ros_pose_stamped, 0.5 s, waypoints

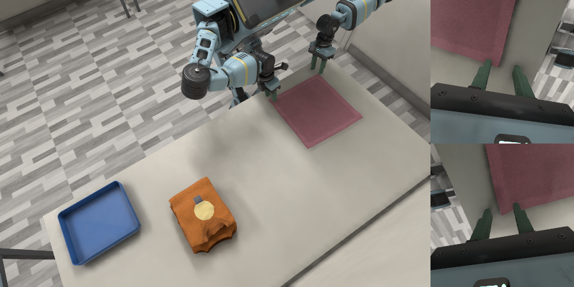R 381 -152 28, 26 14 -96, 97 -1 26, 40. L 382 124 27, 26 -15 -95, -96 2 -27, 40. Base. Camera 861 -688 999, -39 18 -90, 54 84 -7
right_pose: {position: {x: 0.3814, y: -0.1521, z: 0.0278}, orientation: {x: 0.697, y: 0.702, z: 0.143, w: 0.040}}
right_gripper: {position: 0.0401}
left_pose: {position: {x: 0.3821, y: 0.1243, z: 0.0270}, orientation: {x: -0.686, y: 0.711, z: -0.148, w: 0.043}}
left_gripper: {position: 0.0404}
base: {forward: 0.0000, left: 0.0000, turn_left: 0.000}

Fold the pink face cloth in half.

right_pose: {position: {x: 0.4038, y: -0.1554, z: 0.0708}, orientation: {x: 0.703, y: 0.703, z: 0.109, w: 0.010}}
left_pose: {position: {x: 0.4067, y: 0.1246, z: 0.0698}, orientation: {x: -0.691, y: 0.713, z: -0.116, w: 0.015}}
base: {forward: 0.0000, left: 0.0004, turn_left: 0.000}
